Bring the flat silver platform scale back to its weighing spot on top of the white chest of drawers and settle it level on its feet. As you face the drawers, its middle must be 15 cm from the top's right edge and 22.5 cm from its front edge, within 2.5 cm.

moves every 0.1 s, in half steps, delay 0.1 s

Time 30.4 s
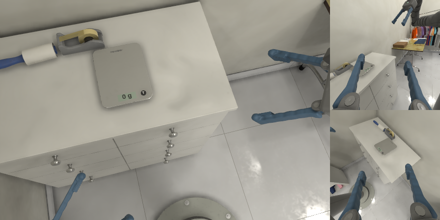C570 R558633311441573534528479594124e658633319 L477662258562507578573531439124e431633127

hold
R495504503
R485508505500498500500
R465520510497496499500
R444532518497492499500
R424546526496490500500
R408554531496488500500
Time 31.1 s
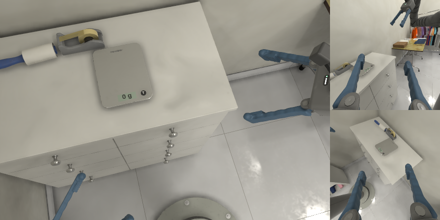C570 R553636312440574531525480595124e654635322 L477662258562507578573531439124e431633127

R399560534496486500500
R392562534496486500500
R392564534496486500500
R392566534496486500500
R395566535496486500500
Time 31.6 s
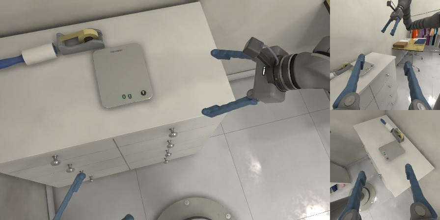C570 R529650320438576521514485598124e635645329 L477662258562507578573531439124e431633127

R395566535496486500500
R395566535495486503500
R395566535495486503500
R395568535496488502500
R395568535496488500500e416544496
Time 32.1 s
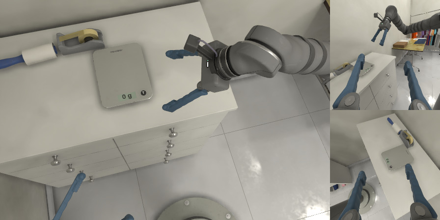C570 R505665328437577510503489599124e618655330 L477662258562507578573531439124e431633127

R397570535496486500500
R398570536496486500500
R398570536496486502500
R399572535496486502500
R399574535496488502500
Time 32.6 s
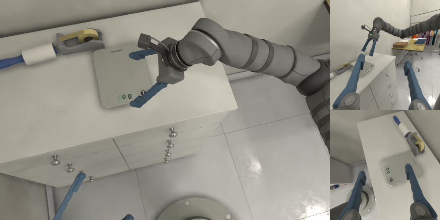C570 R482680335437578500492493599124e599662328 L477662258562507578573531439124e431633127

R402574536496488500500
R402576536496488500500
R404576536496488502500
R409576533496488502500
R419572530496490502500
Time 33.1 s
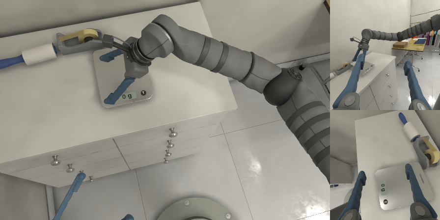C570 R463695342438578491483497598124e581663323 L477662258562507578573531439124e431633127

R433564526498492501500
R448554521498494501500
R461540517500496500500
R475528512500498500500
R486516507
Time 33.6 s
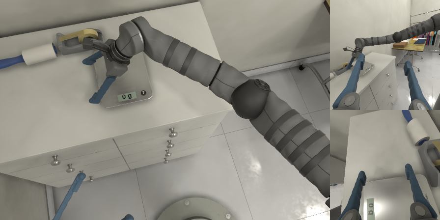C570 R448710347439577484475500597124e558659312 L477662258562507578573531439124e431633127

hold
hold
R498500501
hold
hold
R500506500
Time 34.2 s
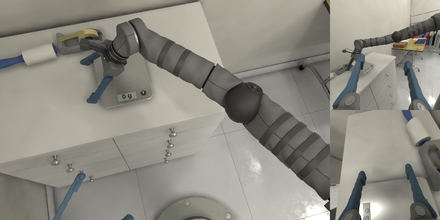C570 R447711348439577484475500597124e556659311 L477662258562507578573531439124e431633127

R500514500
R503524501
R504530503
R510528502501500497500
R516518501501498497500
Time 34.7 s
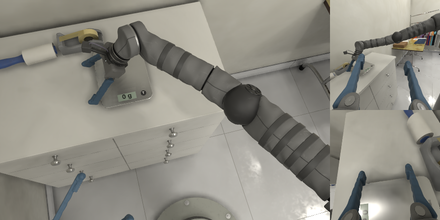C570 R447716348439578484475500597124e556660310 L477662258562507578573531439124e431633127

R522510500501496497500
R524504499500492496500
R528502498501488493500
R532504498503486492500
R539504499504484489500
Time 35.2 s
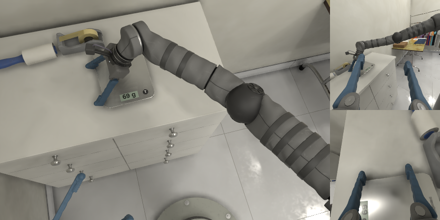C570 R451717347442579482470500596124e558661312 L477662258562507578573531439124e431633127

R547504500504482489500
R560504504506480486500
R578504513507480483500
R593504526508486480500
R602504541509496478500e561496535
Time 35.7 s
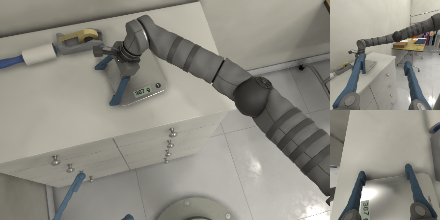C570 R465717349454586479457499590124e565659317 L477662258562507578573531439124e431633127

R606502553507506479500e568500536
R606502558506514481500
R601502558504518485500
R594500552504520489500
R584500544501518493500
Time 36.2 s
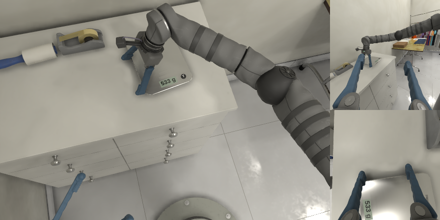C570 R484718359463592486463500593124e578659324 L477662258562507578573531439124e431633127

R570500535500516496500
R554500525501512497500
R537500517501508497500
R523502511499506498500
hold
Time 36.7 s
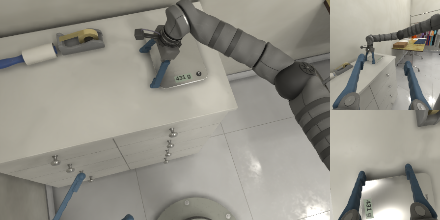C570 R496717365463593490472500596124e591660327 L477662258562507578573531439124e431633127

hold
hold
R503500501
R503500501
R500494500
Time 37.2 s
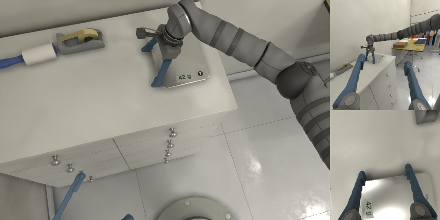C570 R497718365464593490473500596124e592660327 L477662258562507578573531439124e431633127

R495484498
R488462494
R484438490
R492414484
R506398475
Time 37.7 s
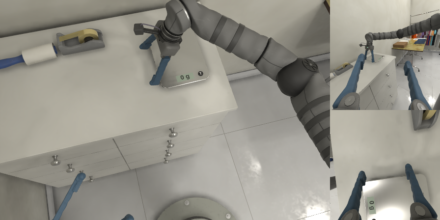C570 R496710364464593490473500596124e591657328 L477662258562507578573531439124e431633127

R524394466e538460515
R537400458
R544418454
R545434456
R538456464
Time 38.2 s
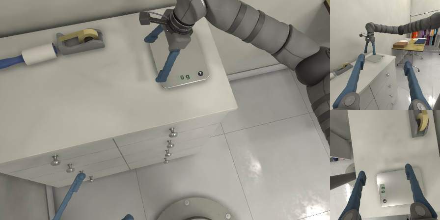C570 R502689356464593491474499597124e599649331 L477662258562507578573531439124e431633127

R529472473
R517484485
R507492492
hold
hold
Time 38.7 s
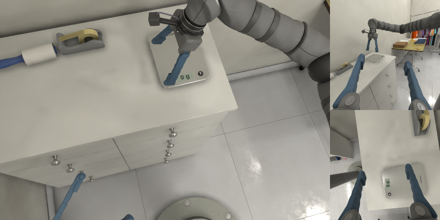C570 R507684352464593490474500596124e606646332 L477662258562507578573531439124e431633127

hold
hold
hold
hold
hold
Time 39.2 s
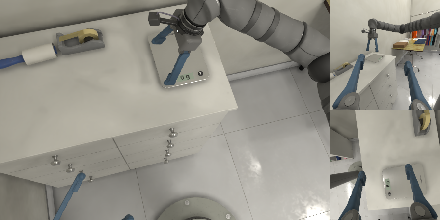C570 R507684352464593490473500596124e606646332 L477662258562507578573531439124e431633127

hold
hold
hold
hold
hold
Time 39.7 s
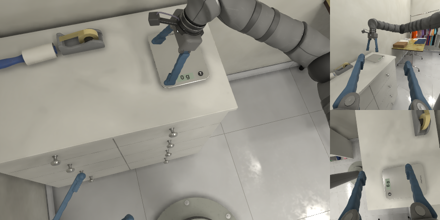C570 R507684352464593490473500596124e606646332 L477662258562507578573531439124e431633127

done
